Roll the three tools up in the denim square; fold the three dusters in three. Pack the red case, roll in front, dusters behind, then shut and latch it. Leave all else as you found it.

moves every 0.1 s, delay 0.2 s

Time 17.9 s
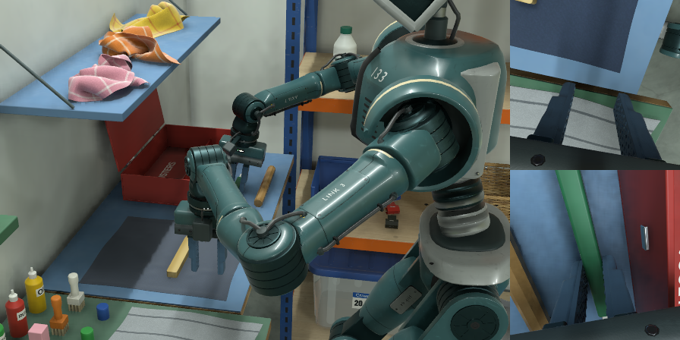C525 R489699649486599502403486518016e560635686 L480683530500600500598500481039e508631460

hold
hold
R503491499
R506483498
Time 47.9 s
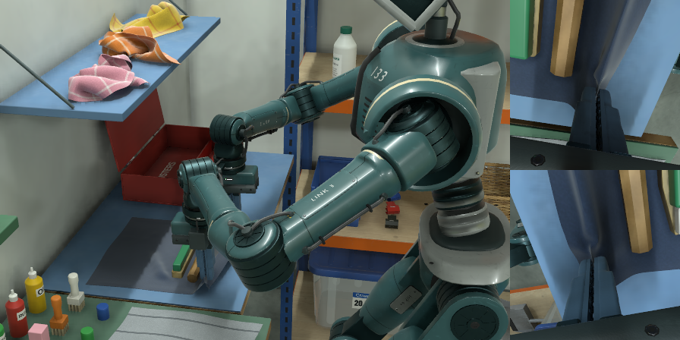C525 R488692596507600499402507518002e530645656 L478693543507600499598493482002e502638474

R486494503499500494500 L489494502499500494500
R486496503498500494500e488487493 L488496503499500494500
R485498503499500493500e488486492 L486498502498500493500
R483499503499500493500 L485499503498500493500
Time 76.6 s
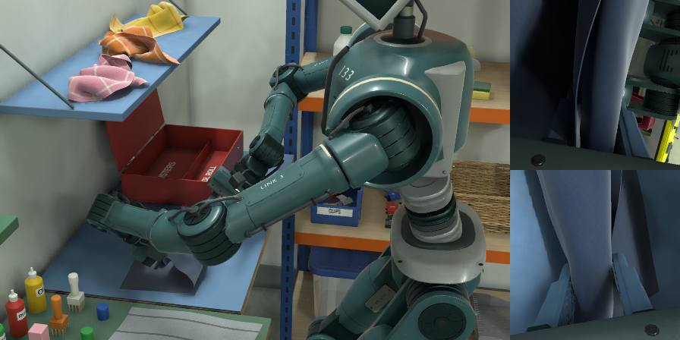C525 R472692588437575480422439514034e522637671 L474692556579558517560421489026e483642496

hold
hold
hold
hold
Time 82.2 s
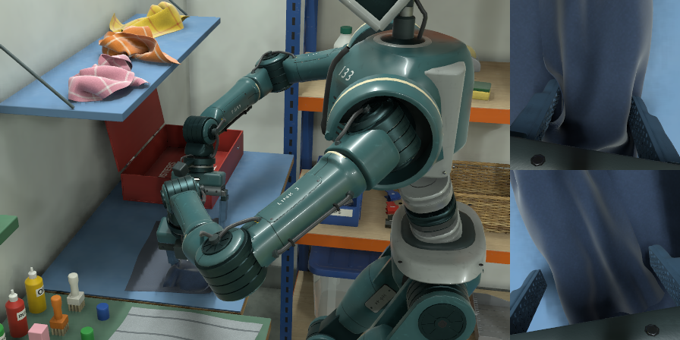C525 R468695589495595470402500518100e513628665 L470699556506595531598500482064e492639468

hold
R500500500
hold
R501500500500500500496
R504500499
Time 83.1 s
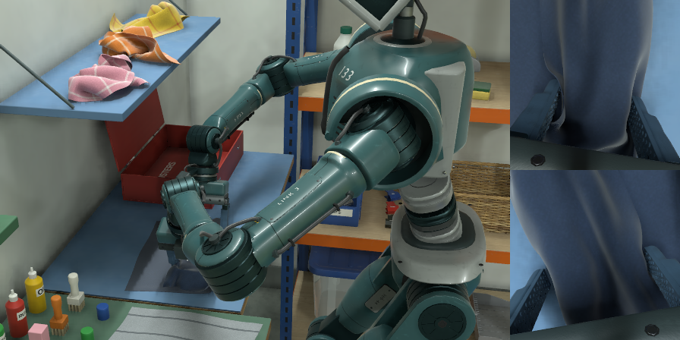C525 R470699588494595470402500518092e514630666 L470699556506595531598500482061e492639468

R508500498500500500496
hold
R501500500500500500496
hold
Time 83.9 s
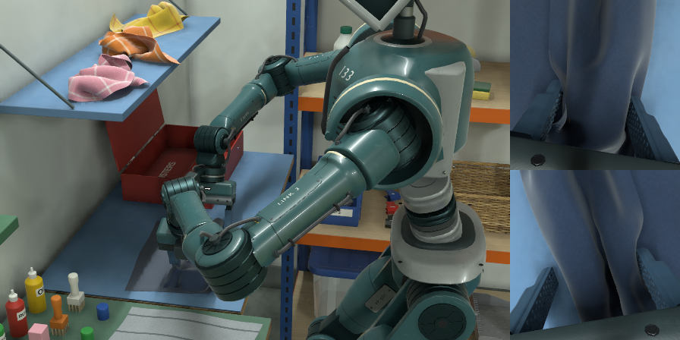C525 R474699588494595470402500518077e515630667 L470699556506595531598500482060e492639468

R500500500499500500496
hold
R500500500500500500496
hold
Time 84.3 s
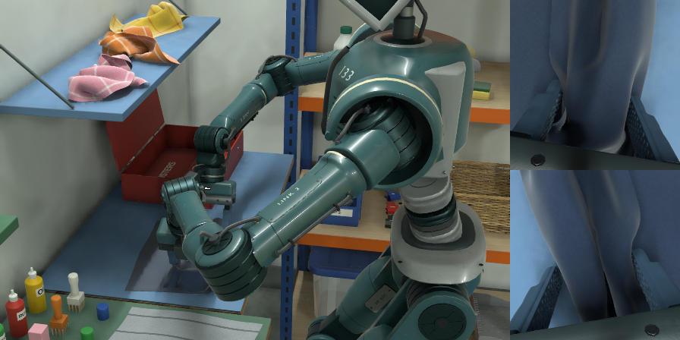C525 R474699588494595469402500518069e515631667 L470699556506595531598500482060e492639468

R500500500500500500496
hold
R500500500500500500497
R500500500500500499495 L500500500500500500495
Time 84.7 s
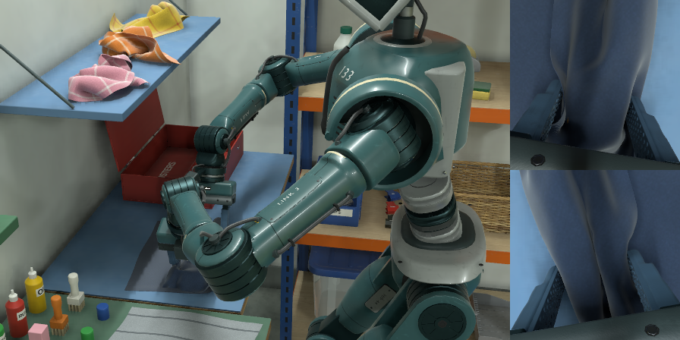C525 R474699588494595469402500518061e515631667 L470699556506595531598500482060e492639468

R502500499500500499495 L501500500
R503500499500500500495 L501500500500500500495
R503500500500500500495
R501500500 L501501500500500500495
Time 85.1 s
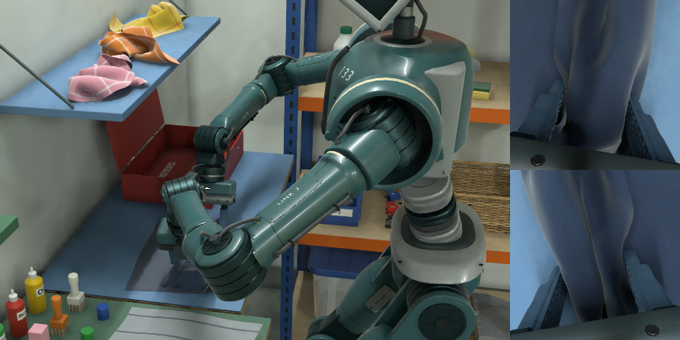C525 R474699588495595469402501518053e515631667 L470699556506595531598500482053e492639468

R500500500500500500495
hold
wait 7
R500497500499500493500 L500498499498501493500
R500494500498500485500 L500495499497501485500
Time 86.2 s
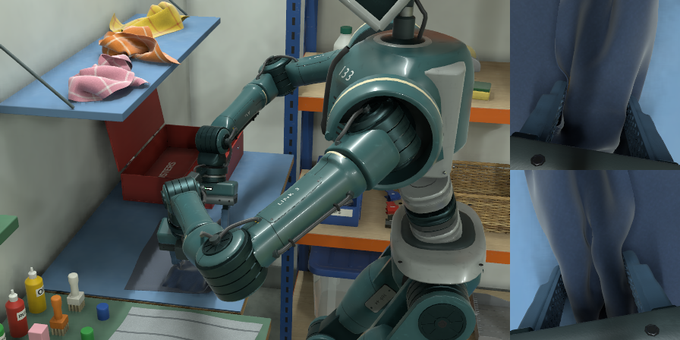C525 R475699588495595469402500518053e515631667 L471699556506595531598500483053e492639468

R500493501497500482500 L500493500496500482500
R501493500496500481495 L501494500496500482495
R502494499497500483500 L500493501497500485500
R501495500497500485495 L501494500497500486500
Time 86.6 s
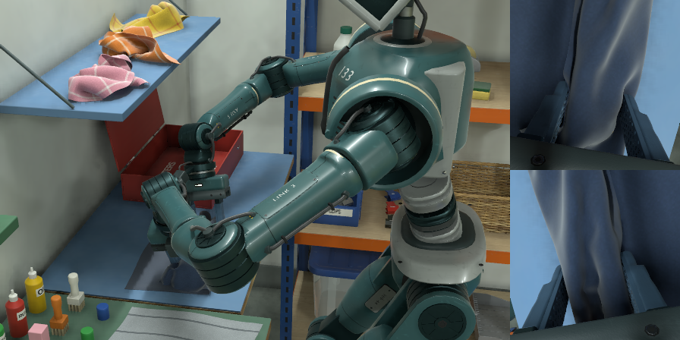C525 R475697588514593466404521518048e513630664 L471697555526593527596478483048e489638473

R501495500497500487495 L501495500497500487495
R501495499497500487495 L501495500498500487500
R502496499498500487495 L501496500498500487495
R502496500498500487495 L501497500497500487500
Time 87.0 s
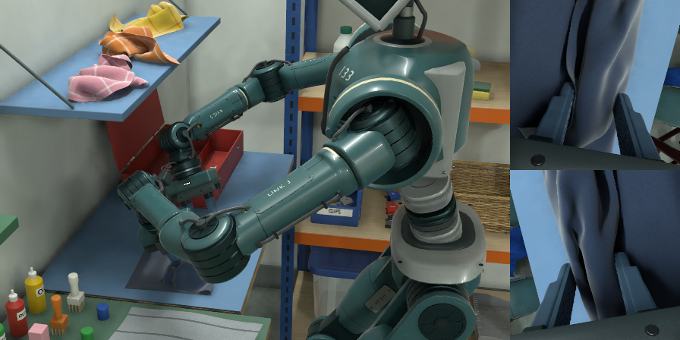C525 R475694588535586462411543516036e510632659 L471694555546586523589457484038e486638479

R502496500498500487495 L502496500497500487495
R502496500498500487495 L503496499497500487500
R501497499498500490495 L502497499498500490495
R500499500499500495495 L501499500499500495500
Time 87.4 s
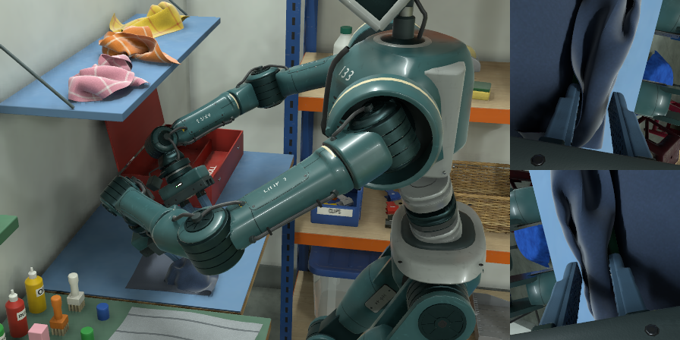C525 R476693587551576459422561515026e507633653 L472693555562576520578439486028e484639486

R500500500500499499495 L500500500500500499495
hold
R500500500500500500495 L500500500500500500495
hold
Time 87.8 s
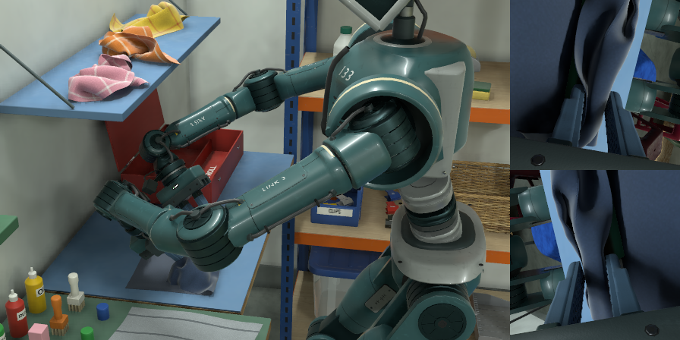C525 R476692587557571458426566513023e506634650 L472692555567571519574434486021e483639489

L500500500
hold
R500500500500500500490 L500500500500500500490
L500500500500500500490
L500500500500500500490
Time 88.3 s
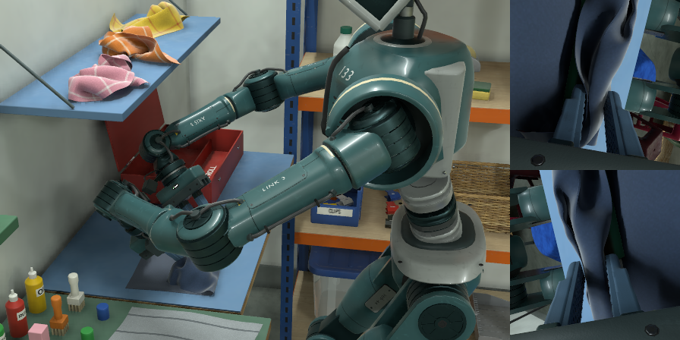C525 R476692587557571458426566514022e506634650 L472692555568571519574434486019e483639489

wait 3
R502493500501500506500 L502493500501500507500
R505486499502500512500 L505487499503500513500
R508484498502500515500 L508485499503500515500
R509487498502500514500 L508487499503500514500
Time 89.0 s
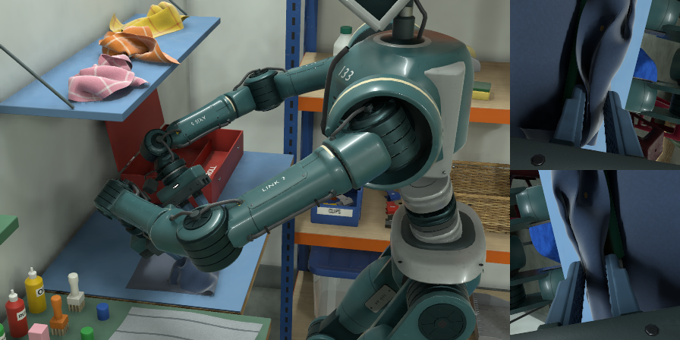C525 R477691587554574459424564514022e507633652 L473691555565574519576437486019e484639487

R509491499502500513500 L508490499503500514500
R511494498502500513500 L510494498503500514500
R513497498503500513500 L512497498503500513500
R514499498503500512500 L514499497503500512500
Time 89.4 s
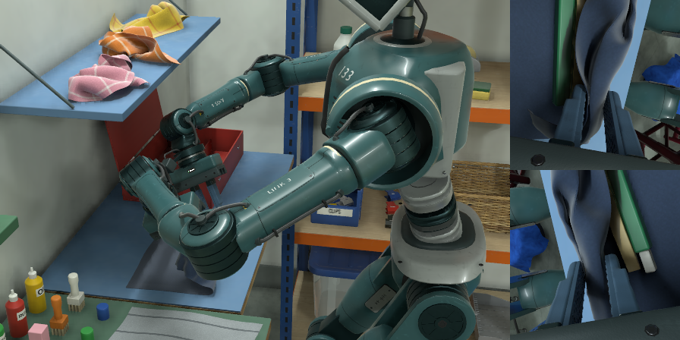C525 R480685587536585462412544516022e511628662 L476685555547586523588456484019e486635476

R515500497502499512500 L515500497503500512500
R517500497502499512500 L516500497502500513500
R518500497502500512500 L518500497502501512500
R519501497502500512490 L519501496503501512500
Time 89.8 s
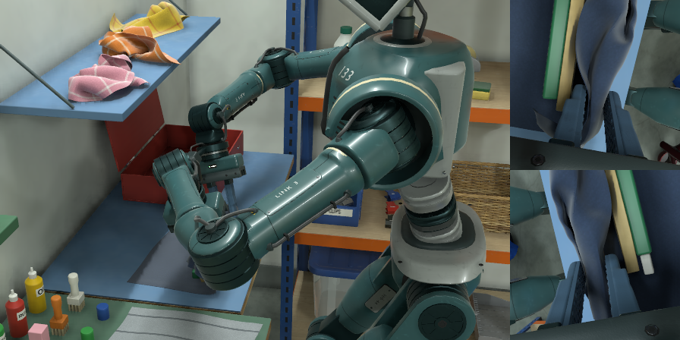C525 R486685586518592466405525517021e515626668 L482685553529592526595475483019e490634468

R520505496502500512500 L520505496503500512500
R521510496503499512500 L521510496502500512500
R522516496503499512500 L522516496502501512500
R521519496502500511500 L522519495502501511500
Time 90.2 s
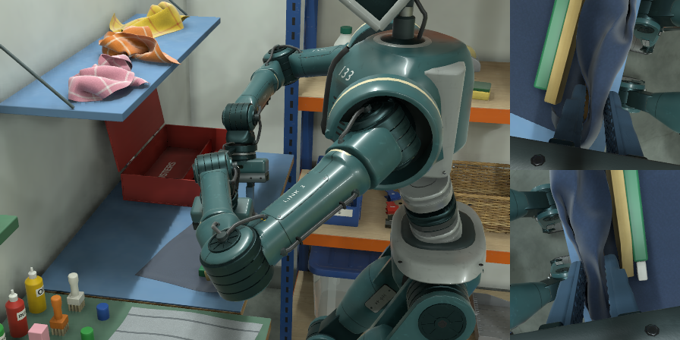C525 R496686584498595469402503518020e518627672 L491686552508595530598497482019e496635460

R513512497501500507493 L514512497501501506495
R504503499501500503495
L499501500500500500500
hold
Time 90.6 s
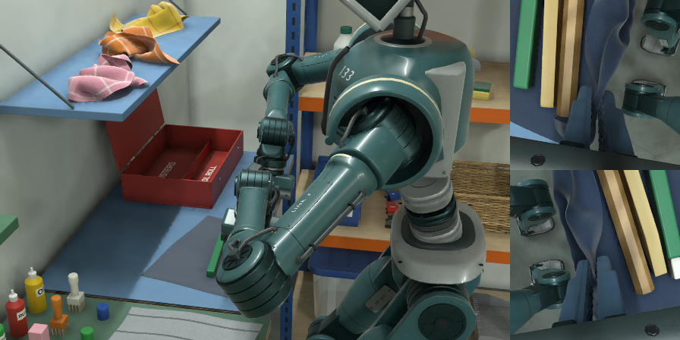C525 R503692582485595471402490518002e520631672 L499692550496595532598510481006e501638458

L500500500
hold
L500500500500500500490
hold
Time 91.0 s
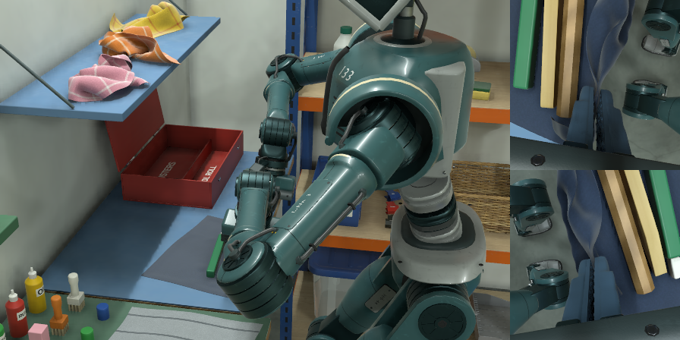C525 R503692582485595472402490518002e520631672 L499692550496595532598510482005e501638458

hold
hold
hold
R505507499500500503500 L505507499500500503500
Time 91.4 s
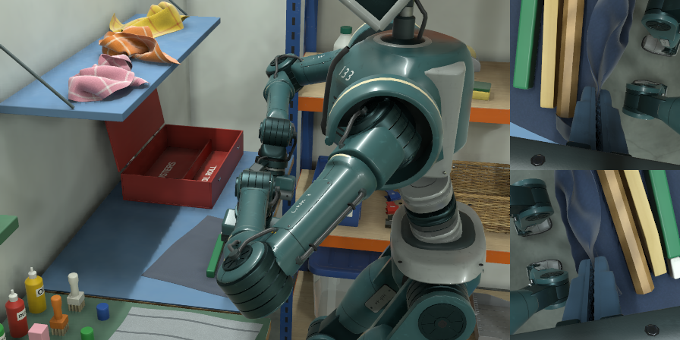C525 R503692582485595472402490518002e520631672 L499692550496595532598510482002e501638458

R510514498501500506500 L510513498501500506500
R512513497501500507500e503511497 L512512498502500507500
R510509497500500506515 L510509498502500506515
R509506498500500504500 L509507498501500504500
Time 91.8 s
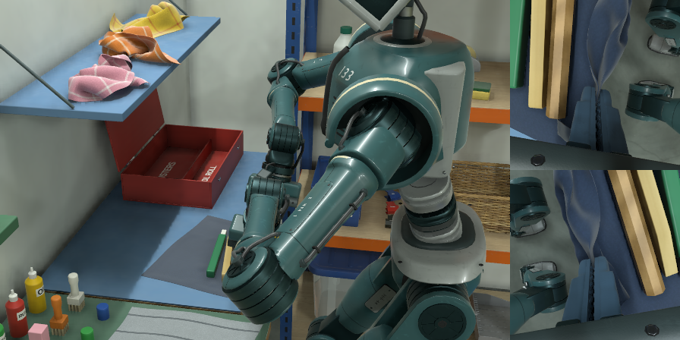C525 R505696582479594473403484518002e521634671 L501696550491594533597516482002e502640457

R509504499501500501531 L509504498500500501530
R508503499 L508503498
R507502499500500500516 L507502499500500500515
R507500499499500499500 L508500499500500499500
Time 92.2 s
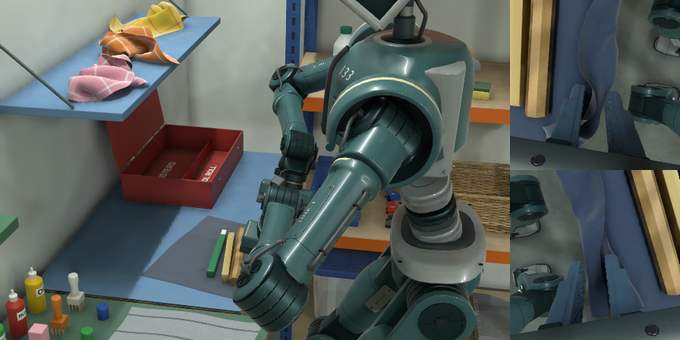C525 R509698581475593474404479517025e522637670 L505698549486593534596521482026e506642456

R508499499499500498503 L508499499499500498503
R507498499500500498500 L506498498499500498500
R505496499500500497500 L505496499500500498500
R502491499500500497500 L503492499500500497500
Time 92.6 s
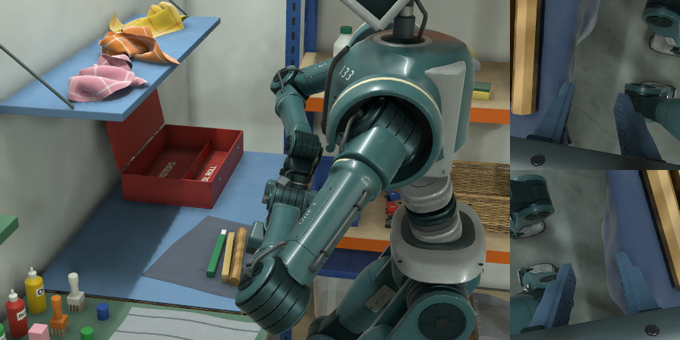C525 R513698581477593473403481518040e523639670 L509698549488593534596519482040e507643456

R500486500499500496500 L500486500499500496500
R498479501499500495500 L497485501499500496500
R496475501499500496500 L497491502
R497484500
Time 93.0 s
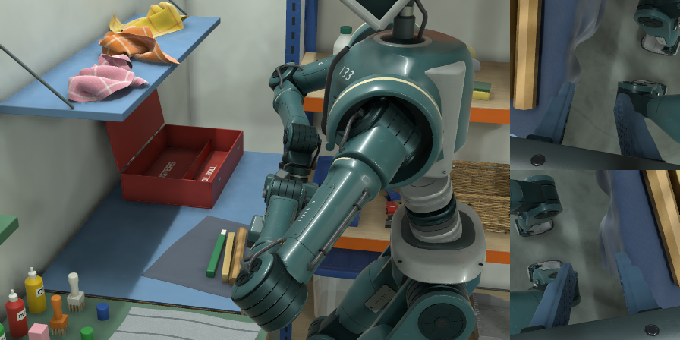C525 R514693581482594472403487518040e522637670 L509694548492594533597514482040e506642455

R499495500500500499500 L500500500
hold
R500500500
hold
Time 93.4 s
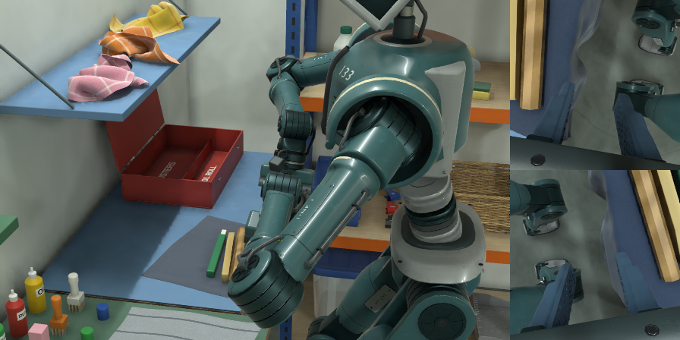C525 R513688581485595471402490518040e520632671 L509692549493594533597513482040e504641456

hold
hold
hold
hold
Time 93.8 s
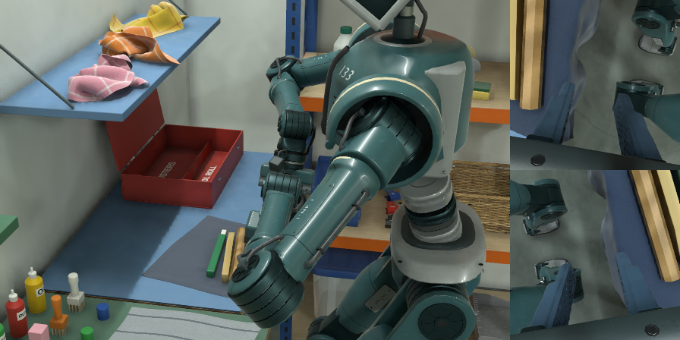C525 R513687581485595471402490518040e520632671 L509692549493594533597513482040e504641456

hold
hold
hold
hold
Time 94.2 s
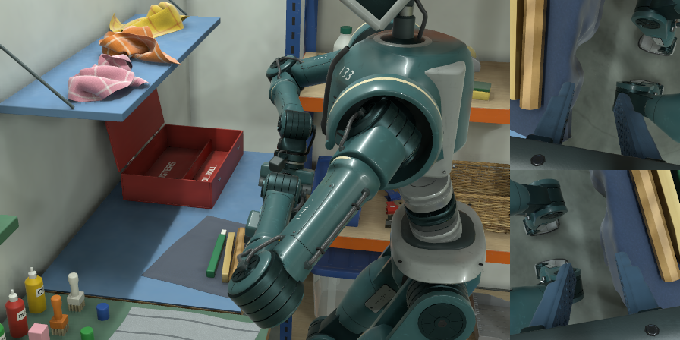C525 R513688581485595471402490518040e520632671 L509692549493594533597513482040e504641456

hold
hold
R488497499505499497515 L489495490494499497500
R477494497509498493530 L477491480489499494496
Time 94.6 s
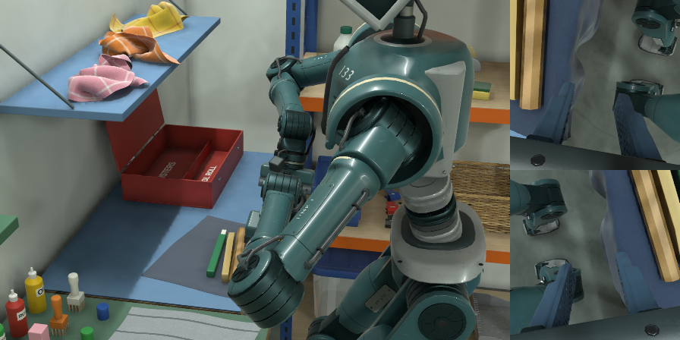C525 R513688581485595471402490518040e520632671 L509692549493594533597513482040e504641456

R473494494510497492500 L472489475487499494500
R475496493510497492522 L474490474487499495494e490480498
R474499491509498495500 L473490473490501497500
R473503488507498498508e481492473 L471490471493503500496
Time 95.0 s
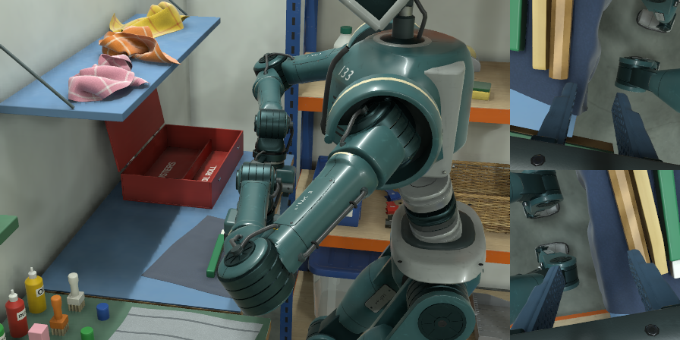C525 R503686579495598483401497514067e512628664 L500689540500598518598503482032e501635455

R473506485506498499500 L470490469494504501500
R474508485506498499505 L472491470494504501496
R480509489506497500500 L477494476494503502500
R487509493505498500500 L485496483494503502500
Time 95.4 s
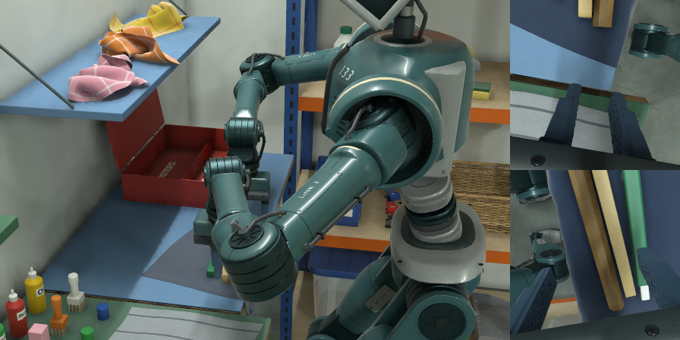C525 R492687573500600494401500511083e504625652 L487684527502600507597500477025e502626451

R493510496503499500500 L492497491496502501500
R498511499
R500507500
hold
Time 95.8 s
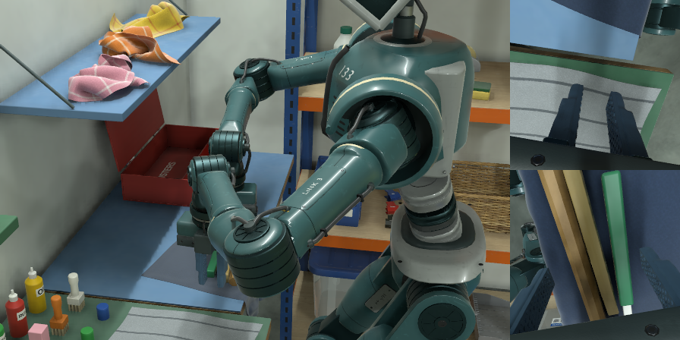C525 R487692570500600501400500508084e500626643 L482682521501600500597499474024e503623449

hold
R500504500
R499509500
R499510500
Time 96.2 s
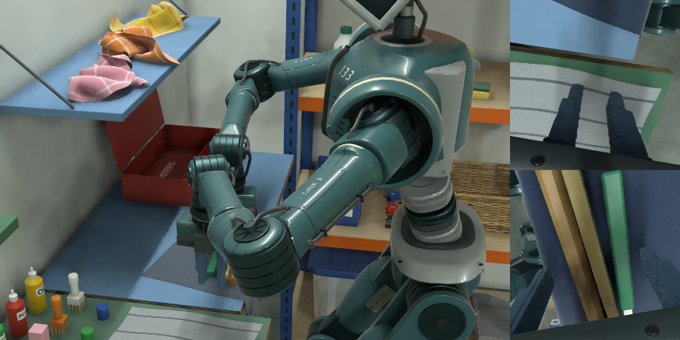C525 R487693570500600500400500508084e501627643 L482682521500600500597500474024e503623449

R499510500
R499510500
R498509500
R499506500
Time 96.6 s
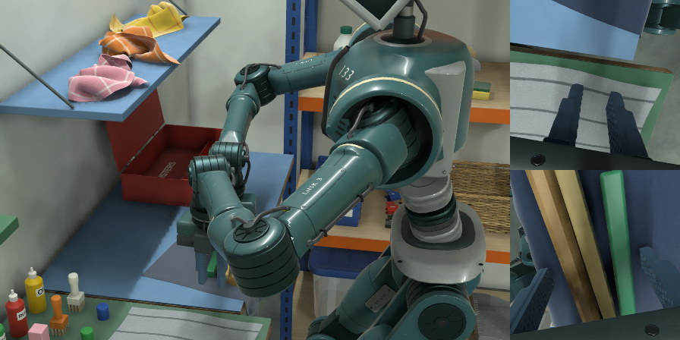C525 R486697570500600500400500508084e501629642 L482683521500600500597500474024e503623449

hold
hold
hold
R500500501500500500496
hold
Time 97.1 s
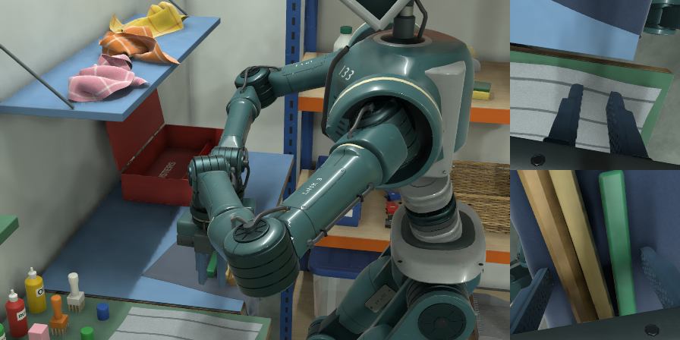C525 R486700570500600500400500508084e501630642 L482683521500600500597500474024e503623449

R500500500500500500496
hold
R500500500500500500496
hold
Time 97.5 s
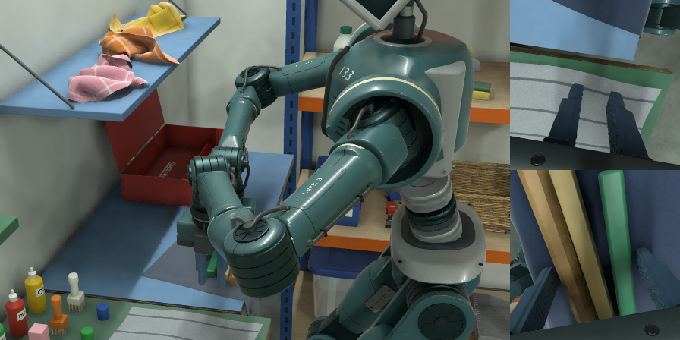C525 R486700571500600500400500508076e501630642 L482683521500600500597500474024e503623449

R500500500500500500496
hold
R500500500500500500496
hold
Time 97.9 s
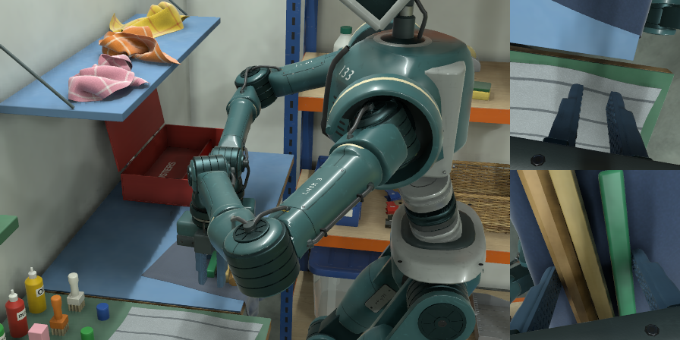C525 R486700571500600500400500508068e501630642 L482683521500600500597500474024e503623449

R500500500500500500496
hold
R500500500500500500496
hold
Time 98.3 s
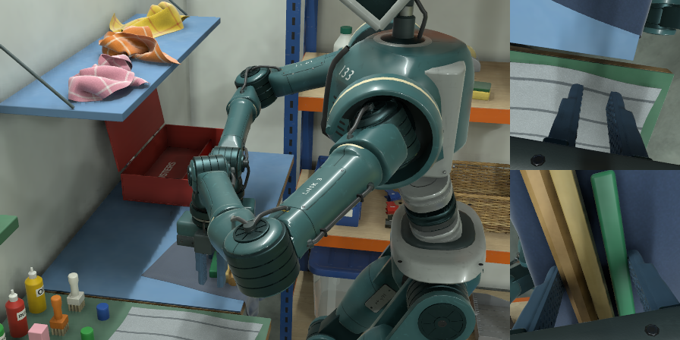C525 R486700571500600500400500508060e501630642 L482683521500600500597500474024e503623449

R500500500500500500496
hold
R500500500500500500496
hold
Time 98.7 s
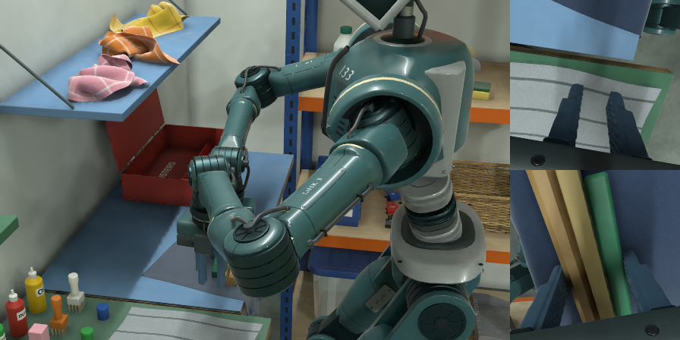C525 R486700571500600500400500508052e501630642 L482683521500600500597500474024e503623449

hold
R500500500500500500496
hold
hold
hold
R500499500500500500505
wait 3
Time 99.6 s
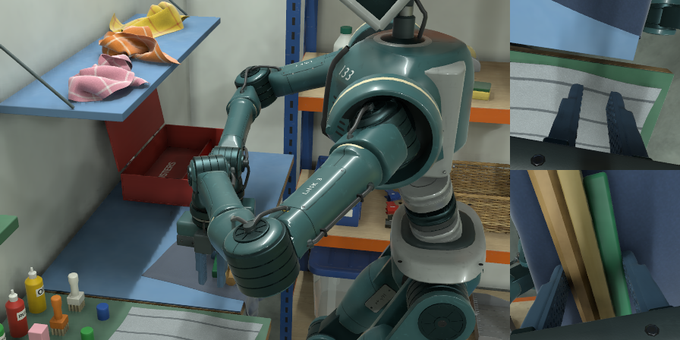C525 R486699571500600500400500508050e501630642 L482683521500600500597500474024e503623449

hold
hold
hold
hold
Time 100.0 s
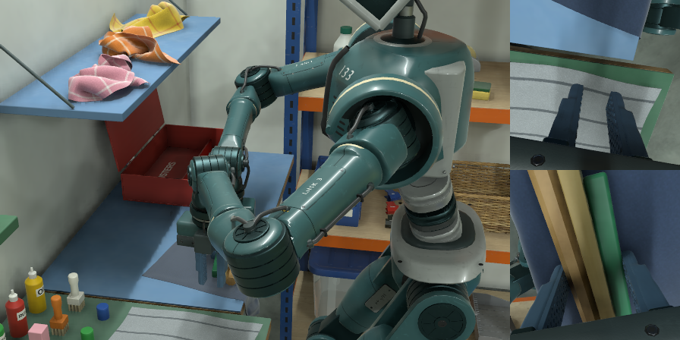C525 R486699571500600500400500508050e501630642 L482683521500600500597500474024e503623449

hold
hold
hold
hold
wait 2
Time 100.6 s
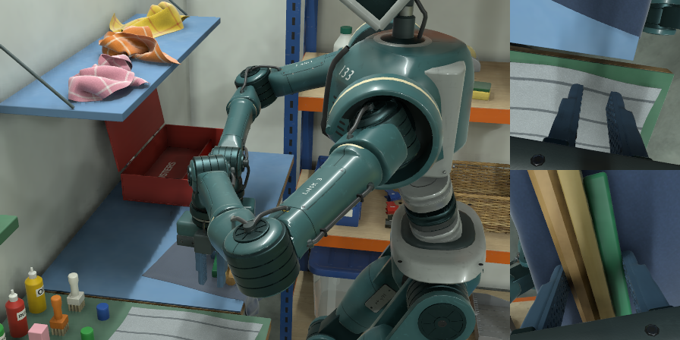C525 R486699571500600500400500508050e501630642 L482683521500600500597500474024e503623449

hold
hold
hold
hold
hold
hold
hold
hold
hold
hold
hold
hold
hold
hold
R500500500
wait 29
R500498500
R500496500500501500500
R499496501500505500500
R498498502500509500500
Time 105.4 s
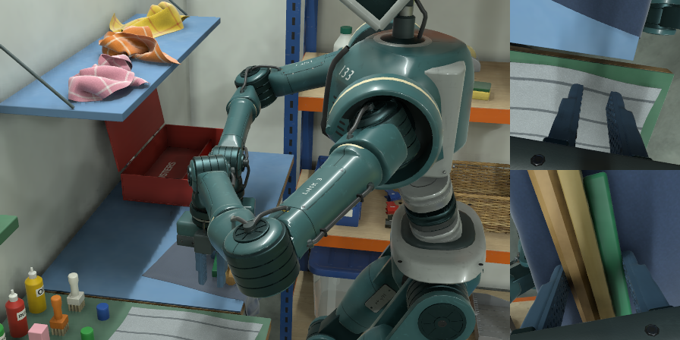C525 R486699571500600500400500508050e501630642 L482683521500600500597500474024e503623449

R497500503500511500500
R497500503500511500500
R497500504500511500500
R496500504500512500500
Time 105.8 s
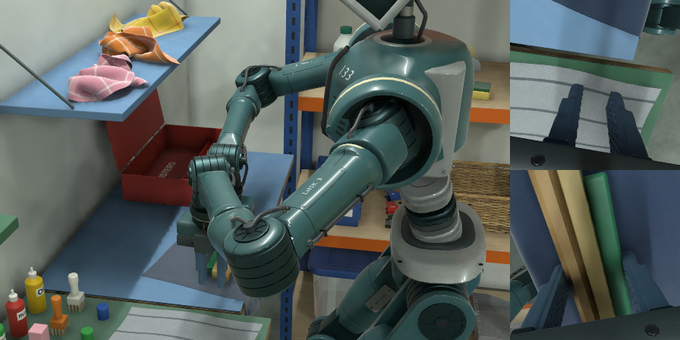C525 R485698572500600500402500521050e502630643 L482683521500600500597500474024e503623449

R497500503500512500500
R498500502500510500500
R499502501500506500500
R499503501
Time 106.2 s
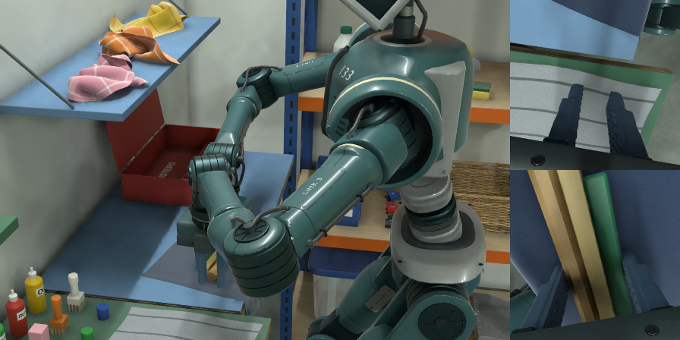C525 R484698573500600500408500538050e502631644 L482683521500600500597500474024e503623449

R500502500
R500501500
hold
hold
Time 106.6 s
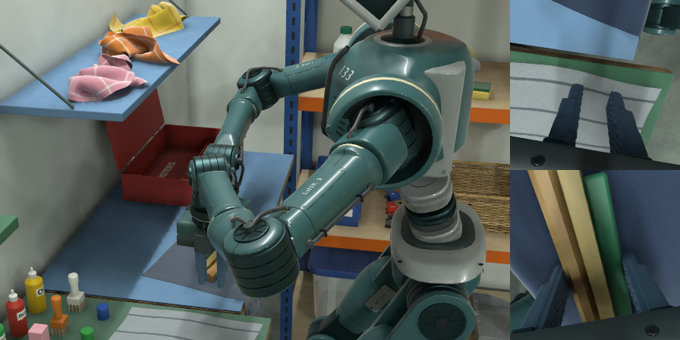C525 R483699573500600500409500541050e503631644 L482683521500600500597500474024e503623449

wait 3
R500500500500500500510
R500500500500500500507
hold
hold
R500500500500500500505
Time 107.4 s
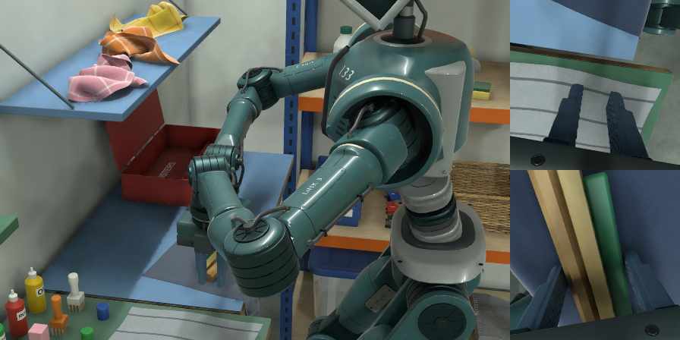C525 R483700573500600500409500541057e503631644 L482683521500600500597500474024e503623449

hold
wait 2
R500499500
R500492500
R500483501
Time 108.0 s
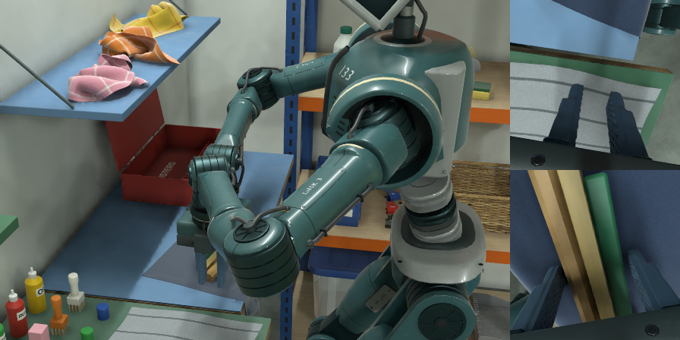C525 R483700573500600500409500541062e503631644 L482683521500600500597500474024e503623449

R499479502
R499480502500500500496
R498488508 L495501504500501500500
R496496516500500500496 L488502509500503500500
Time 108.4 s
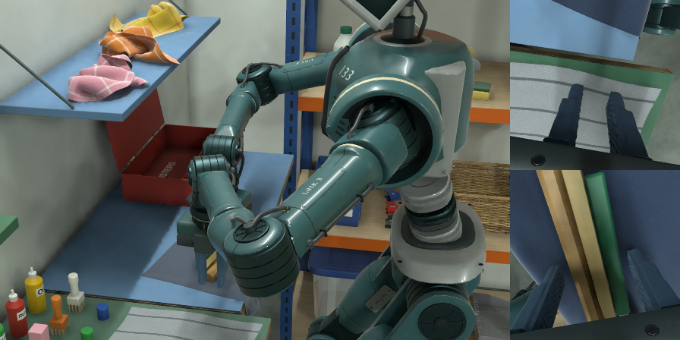C525 R483692574500600500409500541062e502627646 L482683521500600500597500474024e503623449

R494500526 L478502516500503500500
R493500534500500500496 L471503523500503500500
R492500539 L467504528500503501500
R491500540500500500496 L465505530500503501500
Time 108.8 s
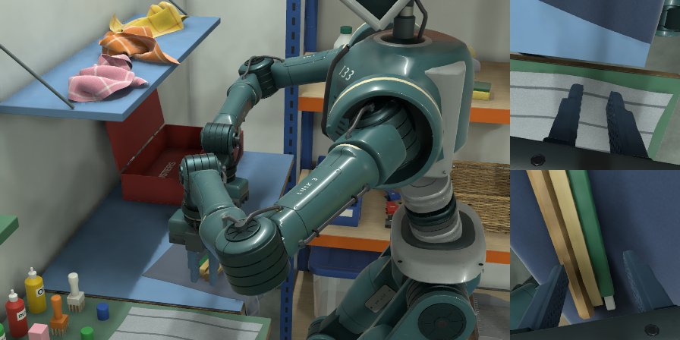C525 R482690580500600500409500541054e504626651 L476683525501600500596499471024e499625453

R491500536 L468505530500503500500
R491500530500500500496 L473506529500503500500
R492502523 L479508527500503501500
R492504517500500500496 L484509526500503501500
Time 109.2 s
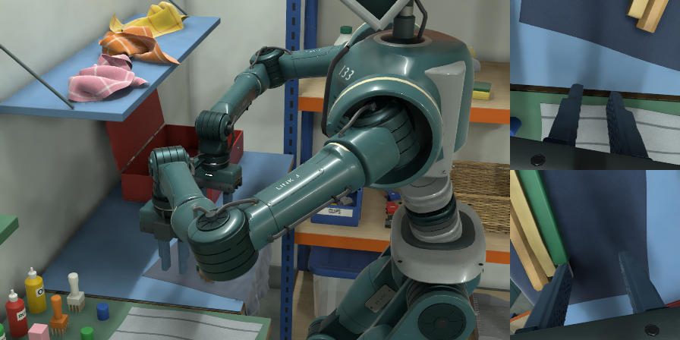C525 R477690599500600500409500541043e512623666 L460686539501600500594499466024e486629471

R493506514 L487512526500503501500
R493509513501500500496 L490515526500503501497
R494511510 L492517526500503500500
R494512506500500500496 L494516526500503500500
